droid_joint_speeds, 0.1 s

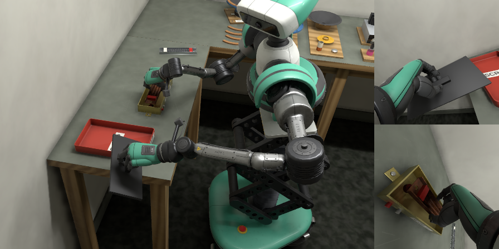R joints 38 15 -38 111 -18 -113 24, 507 -173 849, -9 -50 -86, 98 -18 0, 25, tips 15 19 124, 15 74 125, 6 43 65, -10 40 58, -21 40 53. L joints 49 97 -52 120 31 -21 79, 550 356 942, 47 -22 -86, -88 -11 -46, 11, tips 16 -33 124, 24 -58 126, 6 -59 125, -10 -43 55, -22 -42 50. Torso joints 203. Base. Camera 385 1202 1850, -1 -75 -66, -100 -1 3

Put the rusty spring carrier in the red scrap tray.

[-0.03, -0.45, 0.29, 0.06, -0.42, -0.02, -0.63, 0.89, 0.000, 0.000, 0.000, 0.000, 0.000, 0.000, 0.000, 0.010, -0.015, 0.000, 0.000, 0.000, -0.004, 0.008, -0.018, 0.00, 0.01, -0.01, 0.00, -0.01, 0.01, 0.01, 1.00, 0.000, 0.000, 0.000, 0.000, 0.000, 0.000, 0.000, 0.000, 0.000, 0.000, 0.000, 0.000, 0.000, 0.000, 0.000, 0.000, 0.000, 0.000, 0.00]
